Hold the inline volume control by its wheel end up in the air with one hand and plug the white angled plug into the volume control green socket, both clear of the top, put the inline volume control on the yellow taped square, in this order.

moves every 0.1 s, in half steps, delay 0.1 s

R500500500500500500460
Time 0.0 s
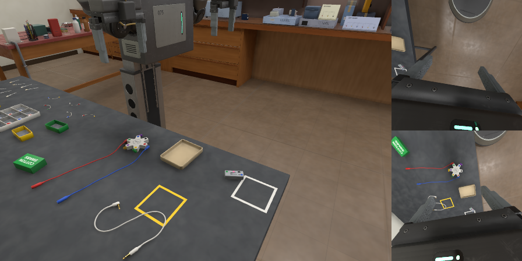C532 R455538398500600500559500581110e400462429 L525537474500600500559500581110e519453545

R499500496500492500460
R500502490500480500460
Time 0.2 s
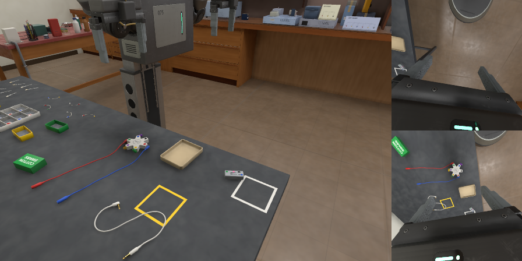C532 R455538398500600500558500581096e400462429 L525537474500600500559500581110e519453545

R497506479500456500460
R497510469500434500460
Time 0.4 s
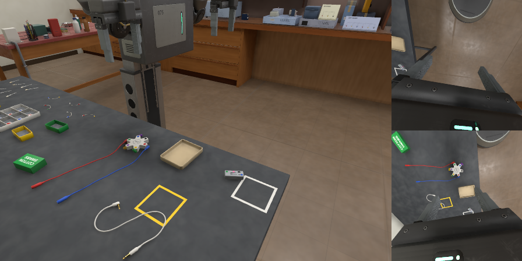C532 R455539396500600500548500588070e401461429 L525537474500600500559500581110e519453545

R496514459500414500460
R495516453500404500460
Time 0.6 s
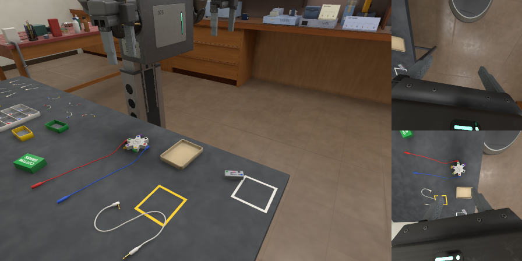C532 R455540392500600501524499597052e403461428 L525537474500600500559500581110e519453545

R494516448498396500462
R494516448498394500500e520510485
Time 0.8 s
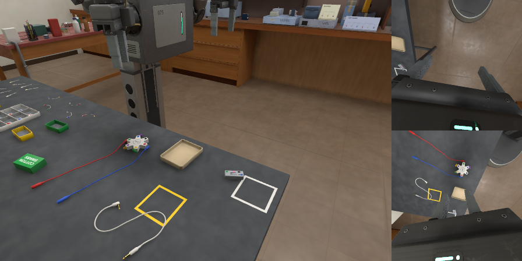C532 R454542387500600501490499600023e405461428 L525537474500600500559500581110e519453545

R494516448498394500500e521512483
R494516448500394500500e522520477
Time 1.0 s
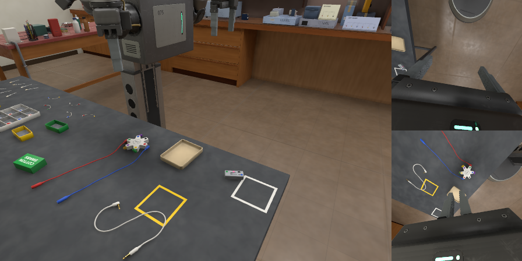C532 R454543383500600501457500590014e407463426 L525537475500600500559500581110e519453545

R494516448498396500500e525514482
R494516448498394500500e524520477
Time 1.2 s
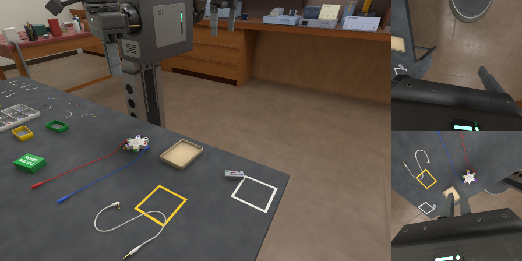C532 R453545378500600501429500571014e410464424 L525537474500600500559500581110e519453545

R494514448498396500500e527514482
R493514450500396500500e527518480
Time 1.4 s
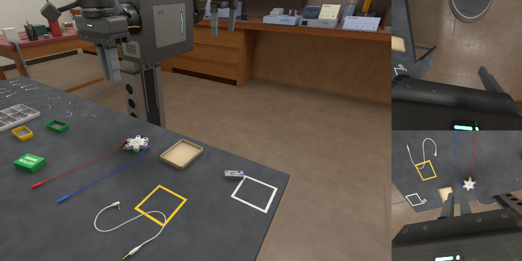C532 R452546373500600501410500543014e412466422 L525537474500600500559500581110e519453545

R493516450498394500500e531514484
R495516451498394500500e534512487
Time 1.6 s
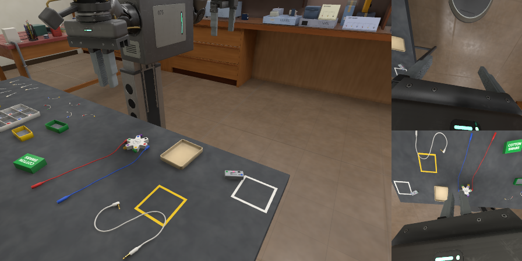C532 R452548368500600501401500510014e415467421 L525537474500600500559500581110e519453545

R494516448498394500500
R494514448498396500500
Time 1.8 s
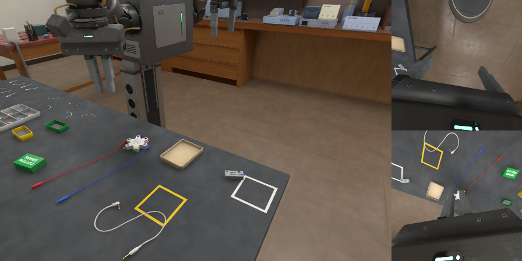C532 R451549363500600500403500475014e419468420 L525537474500600500559500581110e519453545

R494516448498396500500
R494514448498396500500
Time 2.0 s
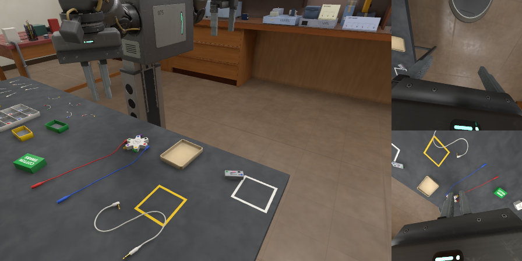C532 R451551358500600500417500445014e423469419 L525537474500600500559500581110e519453545

R494516448500394500500
R494516448500396500500
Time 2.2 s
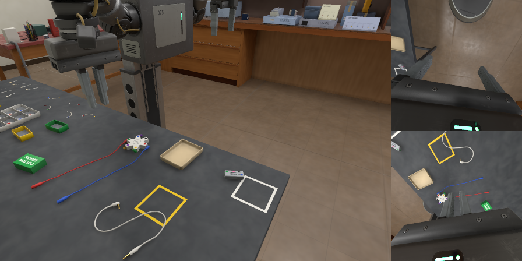C532 R450552353500600500441500420014e427471418 L525537474500600500559500581110e519453545

R493516450500396500500
R493516450498396500500
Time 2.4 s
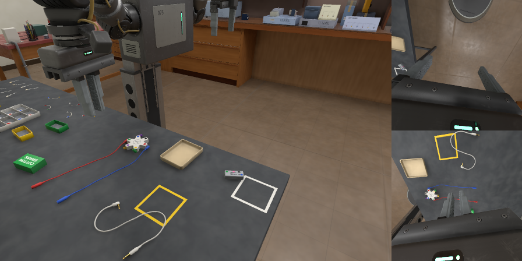C532 R450554348500600501471501404014e431474416 L525537474500600500559500581110e519453545

R493514452498400500500
R495514453498404500500
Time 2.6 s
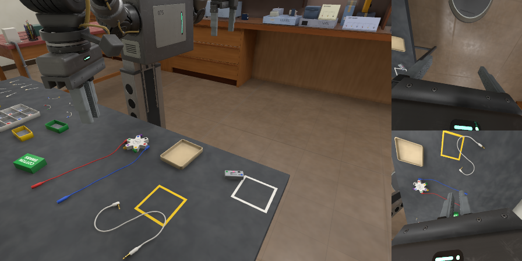C532 R449555344500600500504500400014e433477415 L525537474500600500559500581110e519453545

R496512461498420500500
R496510471500442500500
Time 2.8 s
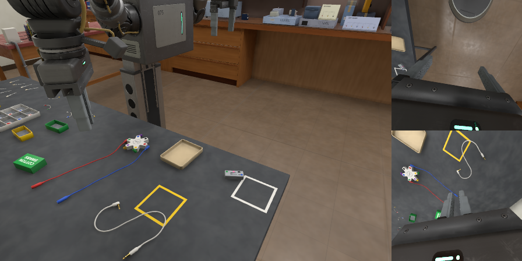C532 R449557340500600500533500405014e435480413 L525537474500600500559500581110e519453545

R498504486500466500500
R499500494
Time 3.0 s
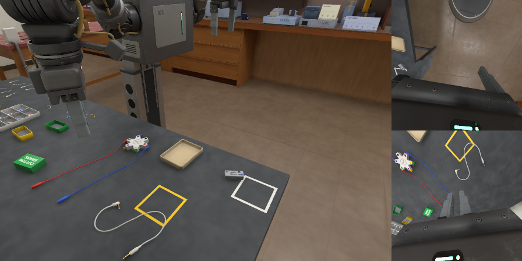C532 R448557338500600500545501411014e435483411 L525537474500600500559500581110e519453545

hold
hold
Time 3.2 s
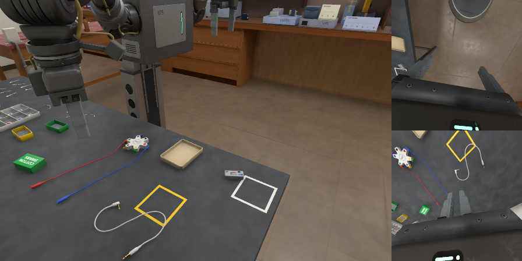C532 R448557337500600500547500412014e435483411 L525537474500600500559500581110e519453545

hold
R500502500
R500508500e498508500 L500508500e500508500
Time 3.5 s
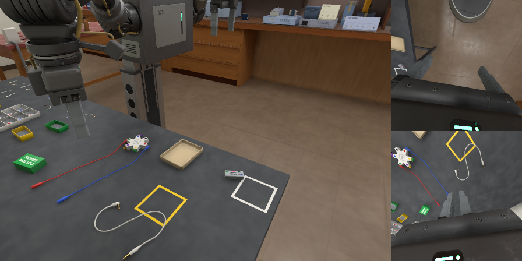C532 R448557337500600500546500411014e435483411 L525537474500600500559500581110e519453545

R500522502e498522500 L500522502e500522500
R500538502e498538500 L500538502e500538500
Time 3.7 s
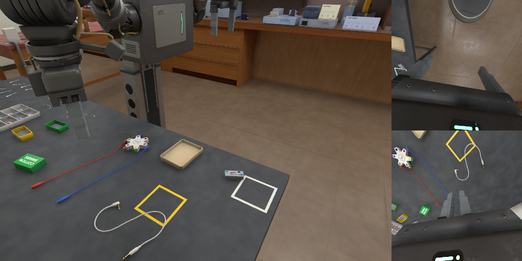C532 R448558337500600500546500411014e435484411 L525538474500600500559500581110e519455545

R502550500e498548500 L500550500e502548500
R502558498e500552498 L500558500e502552498
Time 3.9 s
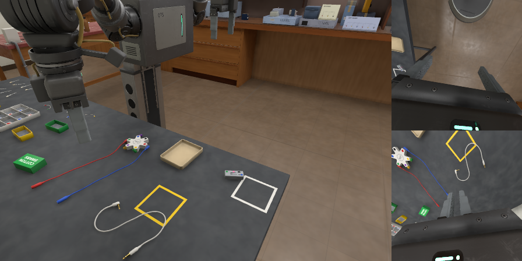C532 R448562338500600500546500411014e435489411 L525542475500600500559500581110e519459545

R500558500e500552498 L500560500e502552498
R500552500e498548500 L502552500e502548498
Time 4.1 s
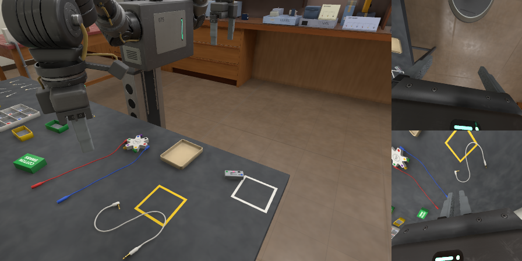C532 R448568337500600500546500411014e435494411 L525548474500600500559500581110e519464544

R500546502e498546500 L500548500e502548500
R500544502e498546500 L500544502e500546500
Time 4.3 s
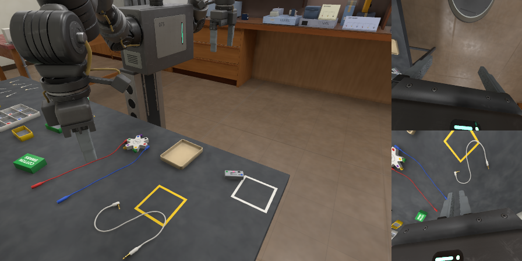C532 R448573337500600500546500411014e435498411 L525553474500600500559500581110e519469544

R500544502e498546500 L500544502e500546502
R500546500e500546500 L502546500e500546502
